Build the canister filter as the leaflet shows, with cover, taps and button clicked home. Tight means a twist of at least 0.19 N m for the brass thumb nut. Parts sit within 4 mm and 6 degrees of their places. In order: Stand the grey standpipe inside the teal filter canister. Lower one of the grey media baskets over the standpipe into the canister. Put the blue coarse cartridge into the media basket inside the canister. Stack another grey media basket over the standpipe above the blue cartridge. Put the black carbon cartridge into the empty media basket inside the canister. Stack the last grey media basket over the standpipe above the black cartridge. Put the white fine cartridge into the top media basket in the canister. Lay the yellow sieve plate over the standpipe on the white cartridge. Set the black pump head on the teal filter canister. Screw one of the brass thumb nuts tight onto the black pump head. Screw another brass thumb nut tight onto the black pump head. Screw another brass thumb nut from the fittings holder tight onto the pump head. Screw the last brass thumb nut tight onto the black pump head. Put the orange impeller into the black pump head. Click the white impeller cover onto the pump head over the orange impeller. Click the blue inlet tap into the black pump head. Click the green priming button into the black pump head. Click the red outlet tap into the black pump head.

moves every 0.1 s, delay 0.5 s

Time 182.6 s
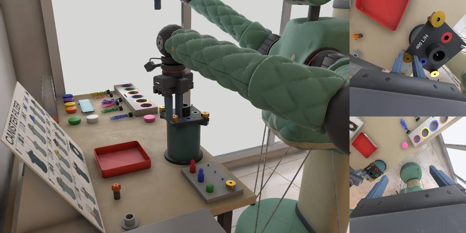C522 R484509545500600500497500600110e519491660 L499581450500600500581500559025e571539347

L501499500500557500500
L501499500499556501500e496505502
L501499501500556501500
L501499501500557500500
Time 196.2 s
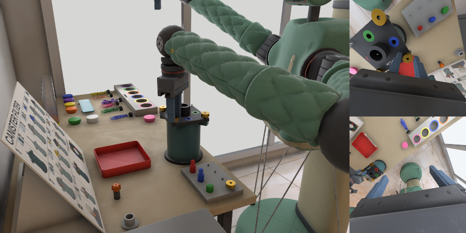C522 R484509545500600500497500600110e519491660 L499582450500600500465500406032e569545347

L501498502500444500500
L501499501500443500500e497497502
L501498501500442500500
L501498501500443500500
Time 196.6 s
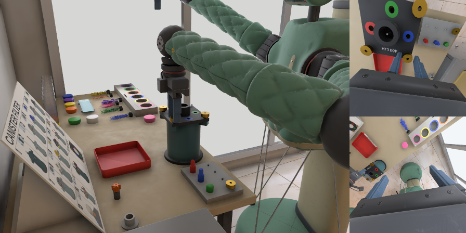C522 R484509545500600500497500600110e520491660 L499582450500600500533500406032e570544347

L501498501500443500500e498496501
L501498501500444500500
L501498501500443500500
L501499501500443500500e497495503
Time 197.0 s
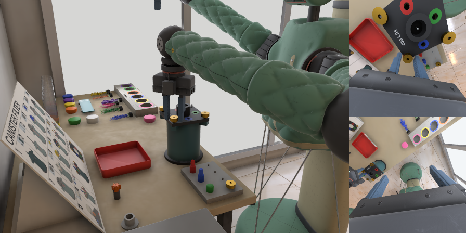C522 R484509545500600500497500600110e519491660 L499582450500600500593500462032e570542347

L500498501500444500500
L501498501500444500500
L501499501500444500500e497497502
L501499501500443500500
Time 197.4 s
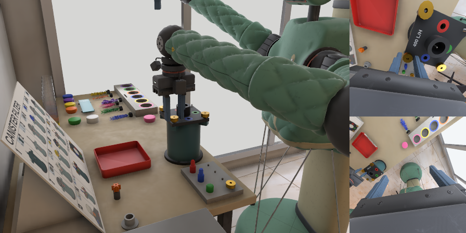C522 R484509545500600500497500600110e519491660 L499582450500600500590500544032e571540347

L501498501500444500500
L501498501500443500500e498494502
L501498501500444500500
L501498502500443500500
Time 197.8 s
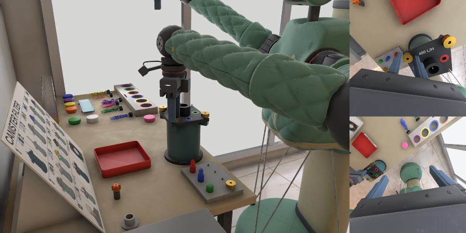C522 R484509545500600500497500600110e519491660 L499582450500600500517500598032e571538347

L501499501500443500500e497497502
L501499501500446500500
L501498501500458500500
L501498501500474501500
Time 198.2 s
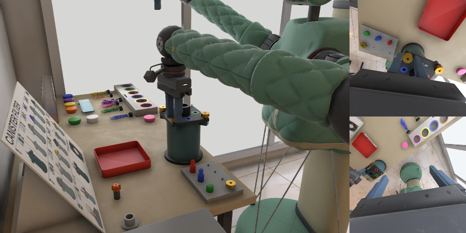C522 R484509545500600500497500600110e519491660 L499582450500600500439500580032e572536348

L501498501500488501500
L501498501
hold
hold
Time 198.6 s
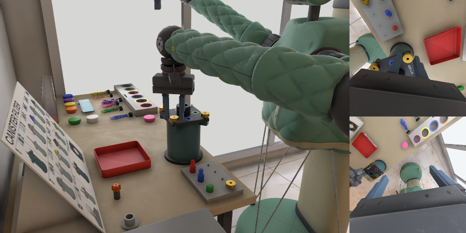C522 R484509545500600500497500600110e519491660 L499582450500600500401500511032e572534348

L501498501499508500489
L501499501499518500500e495499503
L501499501500534500500
L501499501500548500500
L501499501500554500500e495506501
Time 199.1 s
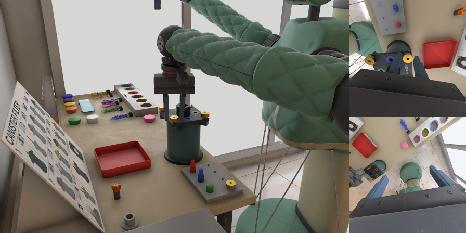C522 R484509545500600500497500600110e519491660 L499582450500600500400500495032e573534348

L501499501500557500500
L501499501500557500500
L501499501499557500500e495506501
L501499501499557500500
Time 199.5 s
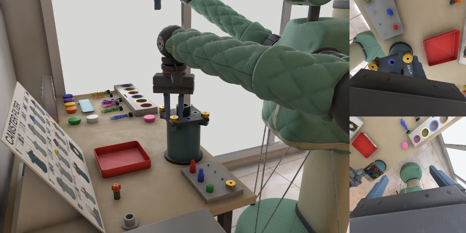C522 R484509545500600500497500600110e519491660 L499582450500600500401500514025e572534348

L501499501500557500500e495505502
L501499501500556500500
L501499501500556500500e495505502
L501499501499556500500
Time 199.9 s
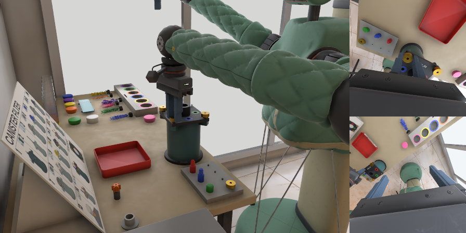C522 R484509545500600500497500600110e519491660 L499582450500600500450500586025e572537347

L501499501499557500500
L501499501500556500500e495505502
L501499501500557500500
L501499501500557500500
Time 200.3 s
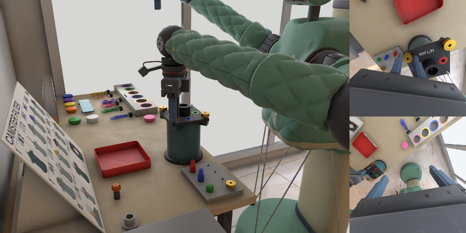C522 R484509545500600500497500600110e519491660 L499582450500600500521500598025e571538347

L501499501500556500500e495506502
L501499501500556500500
L501499501500557500500e496505501
L501499501500557500500
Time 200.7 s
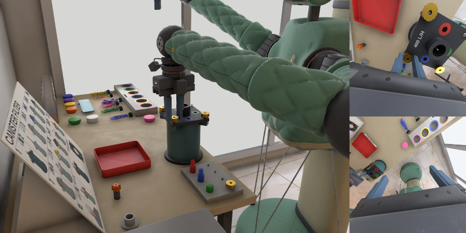C522 R484509545500600500497500600110e519491660 L499582450500600500591500541025e571540347

L501499501500558500500e495505502
L501499501500556500500
L501499501500557500500e496506501
L501499501500557500500
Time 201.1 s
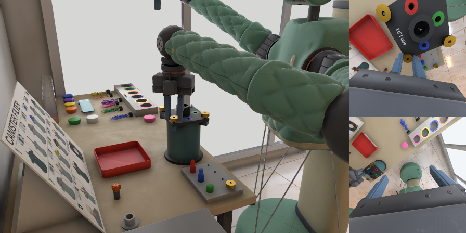C522 R484509545500600500497500600110e519491660 L499582450500600500592500460025e570542347

L501499501500555500500e496503502
L501499501500541500500
L501499501500525500510
L501499501500505500507
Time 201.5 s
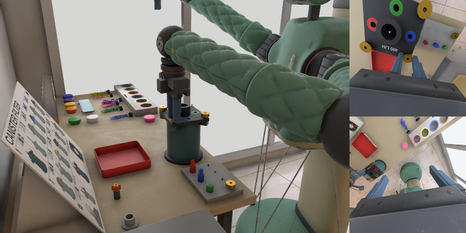C522 R484509545500600500497500600110e519491661 L499582450500600500541500409025e570544347

L501499501500487501500
L501498501500468501500
L501498501500454500500e497497502
L501498501500448500500
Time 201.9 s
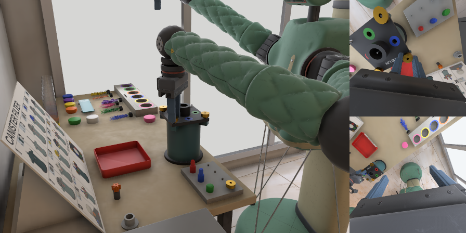C522 R484509545500600500497500600110e519491660 L499582450500600500459500409025e570545347

L501498501500446500500
L501499501500447500500e497496502
L501499501500447500500
L501498502500447500500
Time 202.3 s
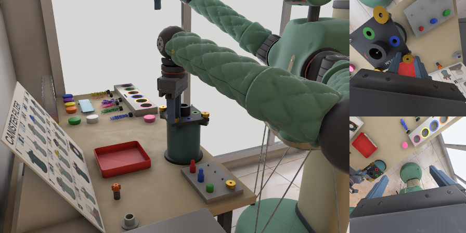C522 R484509545500600500497500600110e519491660 L499582450500600500465500406035e570546347

L501498501500447500500e497497502
L501498501500447500500
L501498501500447500500
L501499501500447500500e497497502
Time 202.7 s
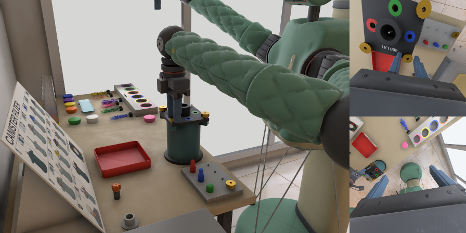C522 R484509545500600500497500600110e519491660 L499582450500600500540500408032e570544347

L500499501500447500500
L501498501500446500500e498494502
L501498501500446500500
L501498501500446500500
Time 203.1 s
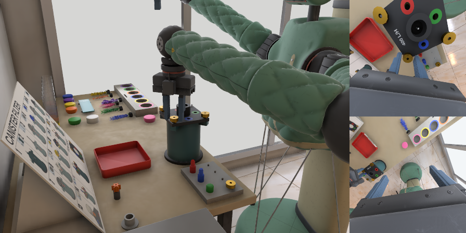C522 R484509545500600500497500600110e519491660 L499582450500600500596500473032e570542347

L501499501500447500500e497497502
L501498501500446500500
L501498501500446500500
L501499501500446500500e497495503
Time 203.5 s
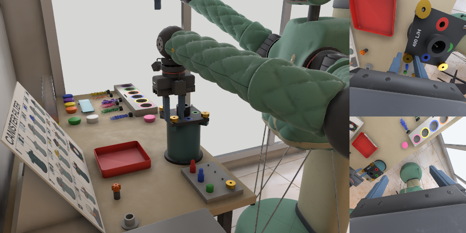C522 R484509545500600500497500600110e519491660 L499582450500600500588500548032e571540347

L501499501500446500500
L501497501500446500500
L501498501500446500500e497497502
L501499501500447500500
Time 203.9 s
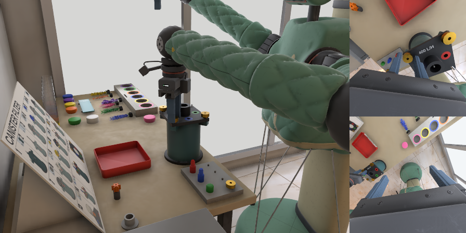C522 R484509545500600500497500600110e519491660 L499582450500600500537500593032e571538347

L501498502500450500500
L501498501500461500500e497497502
L500498501500475501500
L501499501500488501500
